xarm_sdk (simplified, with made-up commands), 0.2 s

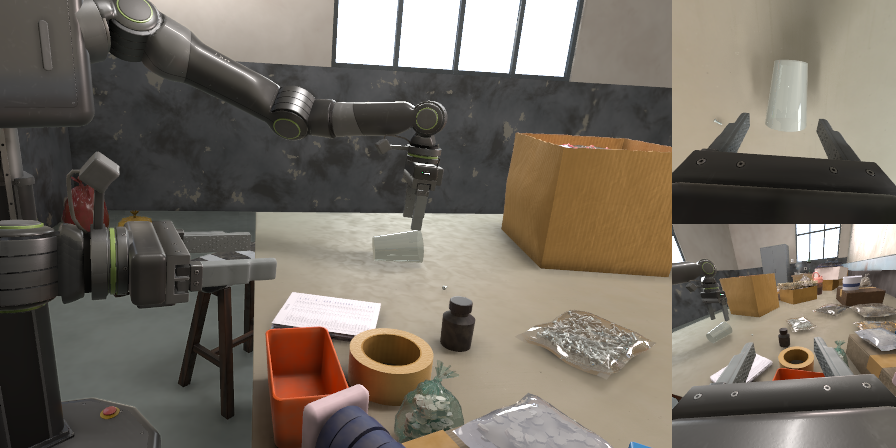R 678 87 186, 34 94 -7, 94 -34 0, 76. L 532 619 101, -4 -5 -100, -70 71 0, 88. Camera 1058 -198 365, -65 71 -29, 73 68 5
right.set_servo_cartesian([678.0, 87.3, 186.2, -179.4, -85.8, 69.5])
right.set_gripper_position(587)
left.set_servo_cartesian([532.1, 619.0, 101.0, -179.7, -3.7, -135.4])
left.set_gripper_position(678)

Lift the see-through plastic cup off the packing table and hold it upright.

right.set_servo_cartesian([677.9, 87.0, 186.3, -179.4, -85.9, 69.5])
left.set_servo_cartesian([530.4, 623.3, 99.0, -180.0, -3.7, -134.9])
